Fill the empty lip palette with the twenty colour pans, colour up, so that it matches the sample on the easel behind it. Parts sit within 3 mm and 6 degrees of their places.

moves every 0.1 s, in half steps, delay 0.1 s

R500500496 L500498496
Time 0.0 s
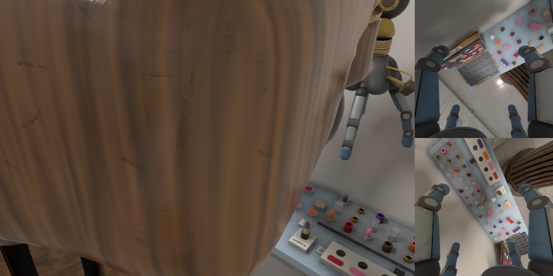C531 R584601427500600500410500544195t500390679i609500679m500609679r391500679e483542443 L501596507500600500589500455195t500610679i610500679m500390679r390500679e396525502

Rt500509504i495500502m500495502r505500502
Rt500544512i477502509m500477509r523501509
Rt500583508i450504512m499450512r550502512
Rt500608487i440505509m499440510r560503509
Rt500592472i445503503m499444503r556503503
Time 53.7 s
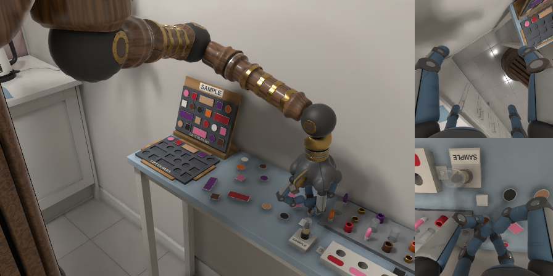C531 R575672439511599501493500600008t500488678i534500632m500516677r517500649e488572499 L403596578500600500589500455195t500610679i610500679m500390679r390500679e301526553

Rt500506498
R500502498t500508497
Rt500507497m500495497
hold
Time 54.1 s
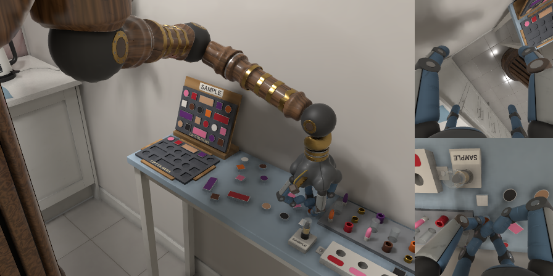C531 R575672439511599501493500600007t500491678i534500632m500518678r517500649e488572499 L403596578500600500589500455195t500610679i610500679m500390679r390500679e301526553

hold
R500498498
R500494498
R498490500
R496486502
R489480509
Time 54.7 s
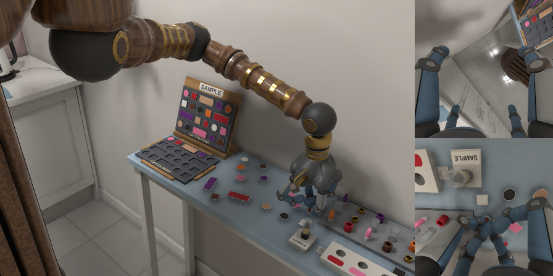C531 R575671439511599501493500600007t500492678i534500632m500519678r517500649e488572499 L403596578500600500589500455195t500610679i610500679m500390679r390500679e301526553

R480476516500498500500
R469478527500496500500
R458482535500496500500
R444488546500494500500e427488522
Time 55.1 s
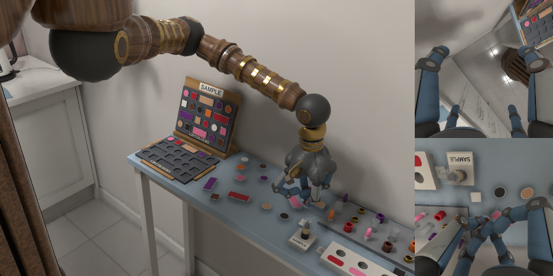C531 R570666443511599501491500600007t500492678i534500632m500519678r517500649e483568502 L403596578500600500589500455195t500610679i610500679m500390679r390500679e301526553

R435492555500492502500e415492521
R429496560500492502500
R422500566500492500500
R420500567500492500500
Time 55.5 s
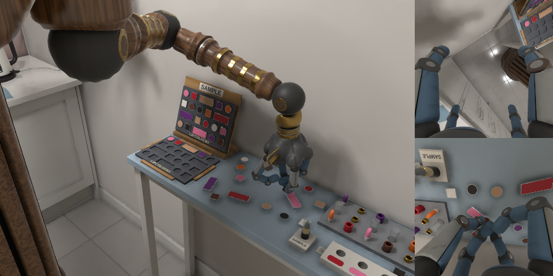C531 R556664456511599501486500599007t500492678i534500632m500519678r517500649e464565506 L403596578500600500589500455195t500610679i610500679m500390679r390500679e301526553

R422500568500492500500
R422500568502492502500
R422500568502492502500
R422500570500492502500
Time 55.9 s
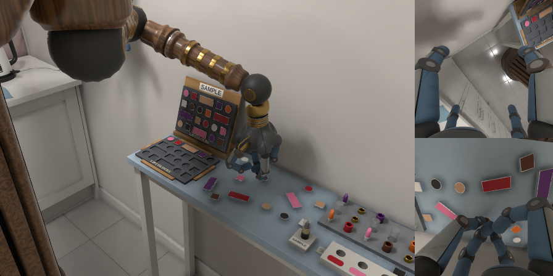C531 R538664471511599502480500598007t500492678i534500632m500519678r517500649e440560507 L402596578500600500589500455195t500610679i610500679m500390679r390500679e301526553

R422500568500492502500e405480485
R422500568500490500500
R424500566500490500500
R431500561502492502500
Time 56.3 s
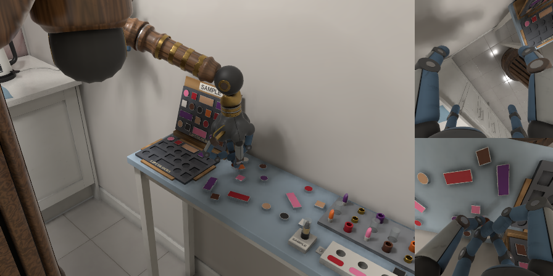C531 R520665487511599502474501596007t500492678i534500632m500519678r517500649e419555504 L403596578500600500589500455195t500610679i610500679m500390679r390500679e301526553

R442502550502494502500
R455506539
R466508530500496500500
R476508519
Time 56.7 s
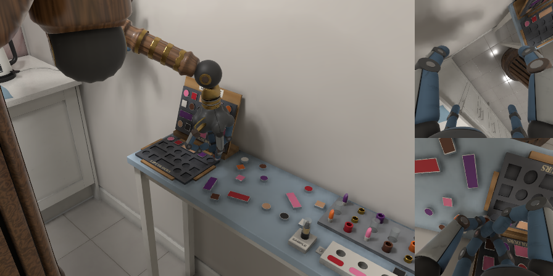C531 R507665499510599503469500595007t500492678i534500632m500519678r517500649e406550499 L402596578500600500589500455195t500610679i610500679m500390679r390500679e301526553

R485508510502498500500
R494508503
R498506500
hold
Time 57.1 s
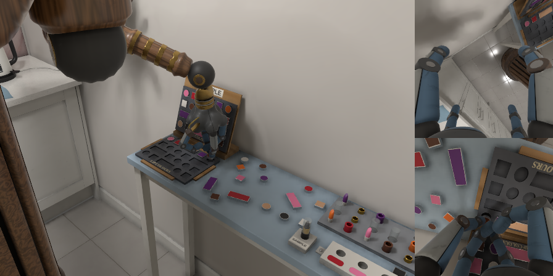C531 R503667502510599504468500595007t500492678i534500632m500519678r517500649e402550498 L402596578500600500589500455195t500610679i610500679m500390679r390500679e301526553

hold
hold
R502502496
R502506496
R500508496
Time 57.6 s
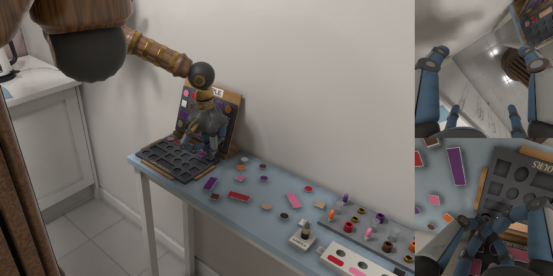C531 R503668502510599504468500595007t500492678i534500632m500519678r517500649e403551498 L402596578500600500589500455195t500610679i610500679m500390679r390500679e301526553

R500510498
R500510498500500500500
R500508498
hold
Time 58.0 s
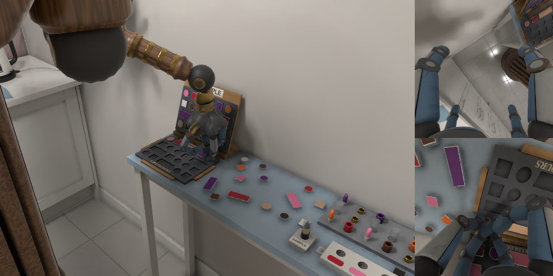C531 R503670502510599504467500595007t500492678i534500632m500519678r517500649e403552498 L403596578500600500589500455195t500610679i610500679m500390679r390500679e301526553

hold
R502500496
hold
hold
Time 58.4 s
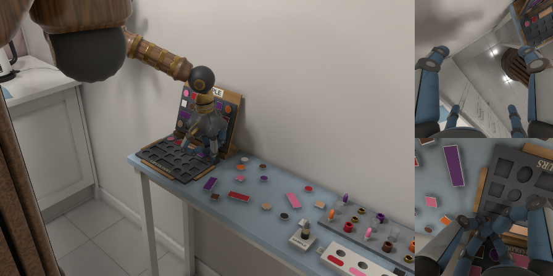C531 R503671502510599504468500595007t500492678i534500632m500519678r517500649e403553498 L402596578500600500589500455195t500610679i610500679m500390679r390500679e301526553

hold
Rt500495500m500503500
hold
hold
Rt500495501m500503501
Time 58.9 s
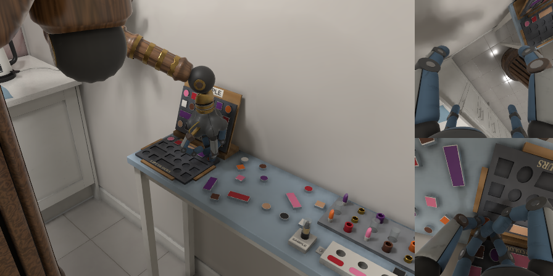C531 R503671502510599504468500595011t500489678i534500632m500520678r517500649e403553498 L403596578500600500589500455195t500610679i610500679m500390679r390500679e301526553

Rt500495501m500501501
Rt500495500
Rt500495500
Rt500495500
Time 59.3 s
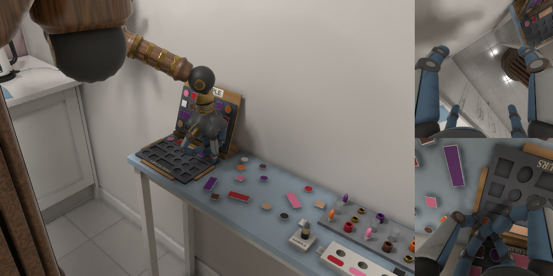C531 R503671502510599504468500595020t500483679i534500632m500522679r517500649e403553498 L403596578500600500589500455195t500610679i610500679m500390679r390500679e301526553

hold
hold
R500490496
R505482493
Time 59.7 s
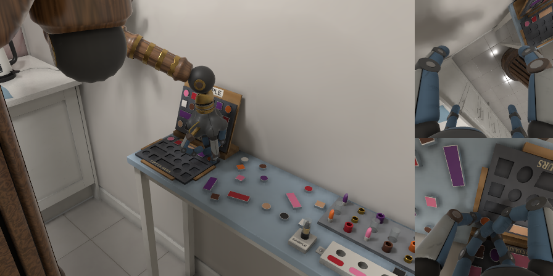C531 R503671502510599504468500595025t500478679i534500632m500522679r517500649e403553498 L403596578500600500589500455195t500610679i610500679m500390679r390500679e301526553

R514474483500498500500
R523470470500494500500
R537470456500492500500e527504511
R549476443500490500500e541518515
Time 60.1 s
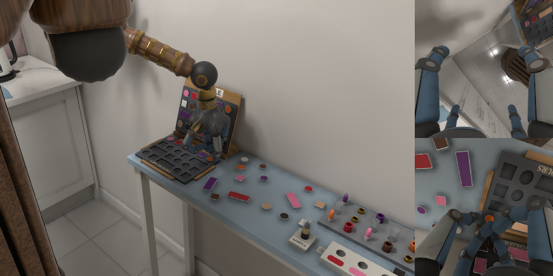C531 R505665499510599504466500594025t500478679i534500632m500522679r517500649e405550499 L402596578500600500589500455195t500610679i610500679m500390679r390500679e301526553

R560482428500488500500
R566490419500486500500
R570496417500484500500
R570498417500484500500
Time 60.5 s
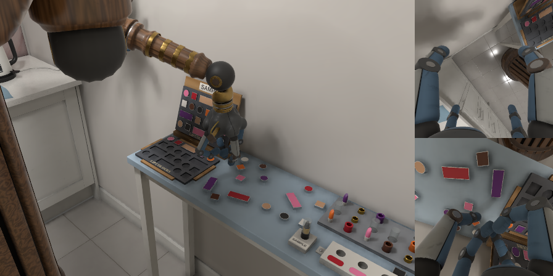C531 R518661485510599505457500590025t500478679i534500632m500522679r517500649e416555503 L403596578500600500589500455195t500610679i610500679m500390679r390500679e301526553

R570500415500486500500
R570500415500486500500
R570498417500486500500
R568500417500486500500
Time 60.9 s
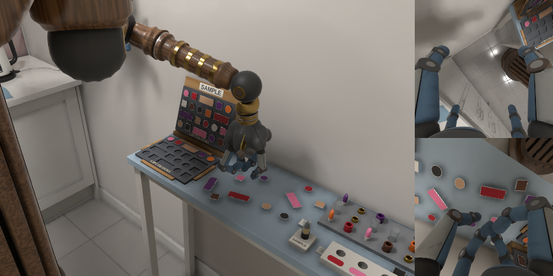C531 R534661467509599506446500584025t500478679i534500632m500522679r517500649e438564506 L403596578500600500589500455195t500610679i610500679m500390679r390500679e301526553

R568500417500486500500e602546489
R570500417500486498500
R570500417498486498500
R568500417498486500500
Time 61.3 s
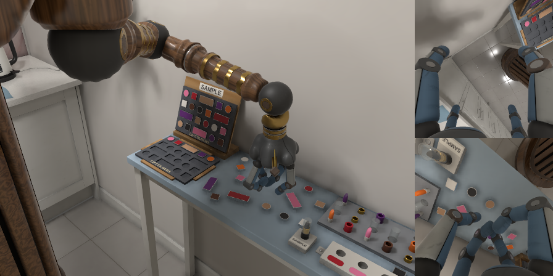C531 R549661449508599507437499578025t500478679i534500632m500522679r517500649e462573504 L403596578500600500589500455195t500610679i610500679m500390679r390500679e301526553

R561502426500486500500
R551506437500490500500
R537508454500492498500
R526510469500494498500
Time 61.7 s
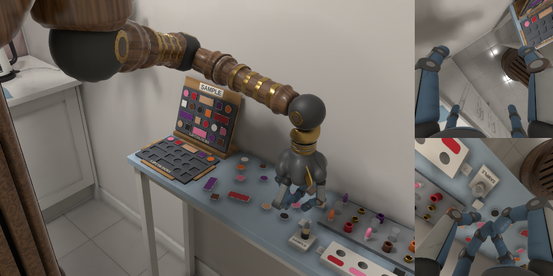C531 R563662433507600507429500571025t500478679i534500632m500522679r517500649e483580498 L403596578500600500589500455195t500610679i610500679m500390679r390500679e301526553

R514508481
R505506491e503512494
R500504496
hold
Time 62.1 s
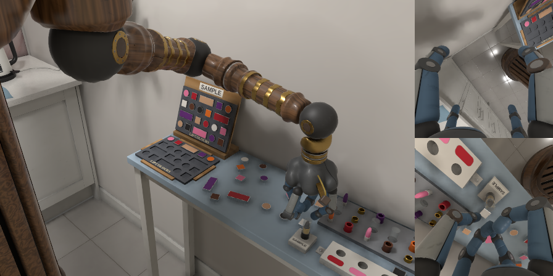C531 R567664429507599508428500569025t500478679i534500632m500522679r517500649e489582495 L403596578500600500589500455195t500610679i610500679m500390679r390500679e301526553

hold
hold
R500512496500504500500
R498522496500508500500
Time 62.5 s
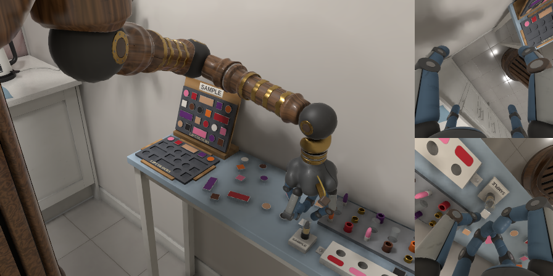C531 R567664429507599507428500569025t500478679i534500632m500522679r517500649e489583495 L403596578500600500589500455195t500610679i610500679m500390679r390500679e301526553

R498528498500508500500
R500528498
R500522498
R498514498
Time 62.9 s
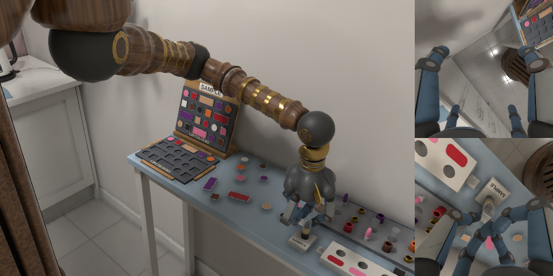C531 R567670428507599507431500572025t500478679i534500632m500522679r517500649e488585494 L403596578500600500589500455195t500610679i610500679m500390679r390500679e301526553

hold
hold
hold
R500500498t500506499m500494498
hold
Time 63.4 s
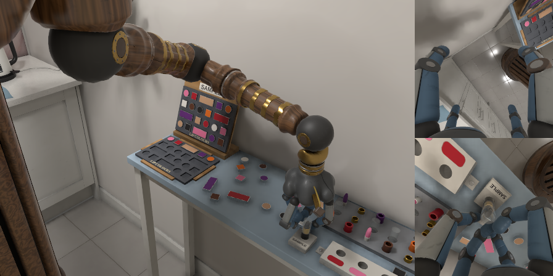C531 R567672428508599507431500572025t500478679i534500632m500522679r517500649e488586494 L403596578500600500589500455195t500610679i610500679m500390679r390500679e301526553

Rt500506499m500494497
Rt500506499m500494497
Rt500506499m500493497
Rt500506499
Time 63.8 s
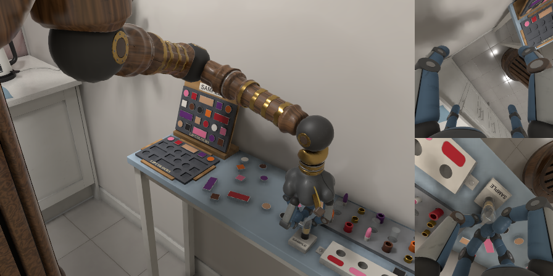C531 R567672428508599507431500572012t500485678i534500632m500517677r517500649e488586494 L403596578500600500589500455195t500610679i610500679m500390679r390500679e301526553

Rt500506499
Rm500495497
Rt500507498
Rt500508497
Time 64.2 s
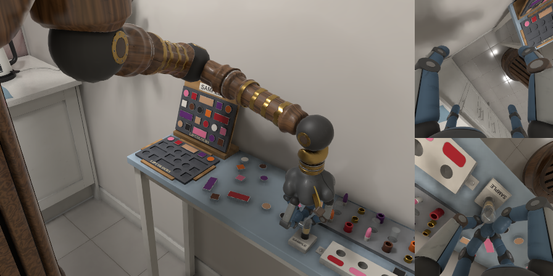C531 R567672428508599507431501572008t500488678i534500632m500516677r517500649e488586494 L403596578500600500589500455195t500610679i610500679m500390679r390500679e301526553

hold
hold
R500500500
R498496500
R498490500
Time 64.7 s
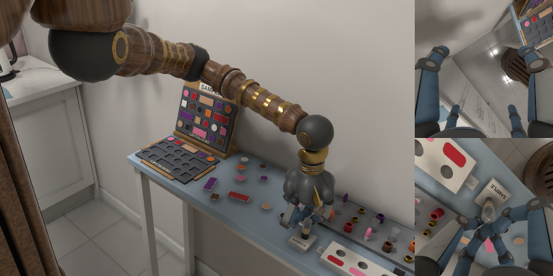C531 R567672428508599507431500572007t500491679i534500632m500518678r517500649e488585494 L403596578500600500589500455195t500610679i610500679m500390679r390500679e301526553

R496484502
R489480509
R480478516
R469478527
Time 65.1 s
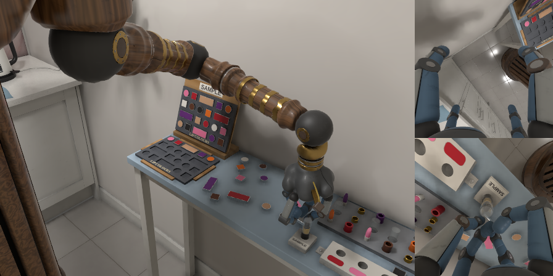C531 R566669429508599507431500572007t500491679i534500632m500518678r517500649e487584496 L403596578500600500589500455195t500610679i610500679m500390679r390500679e301526553

R457482537e441486523
R444488548500498500500e423486525
R435494559e408480526
R428496566502498502500e399476525
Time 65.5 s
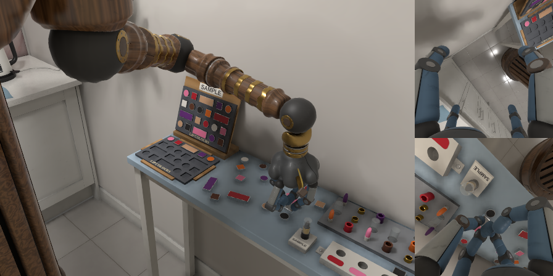C531 R556665438508599507431501572007t500491679i534500632m500518678r517500649e474580501 L403596578500600500589500455195t500610679i610500679m500390679r390500679e301526553

R422498570
R421500572500498500500
R421500572
R421500572500498502500
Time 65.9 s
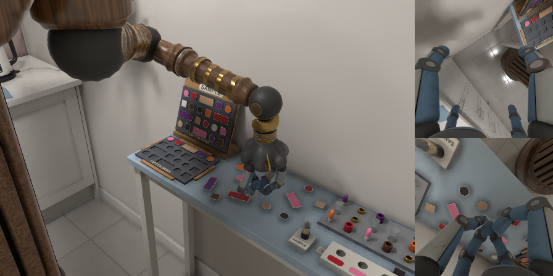C531 R539664454508599507430501571007t500491679i534500632m500518678r517500649e449574505 L403596578500600500589500455195t500610679i610500679m500390679r390500679e301525553

R421500572502496502500
R423500572e393468488
R423500572
R421500572500498502500
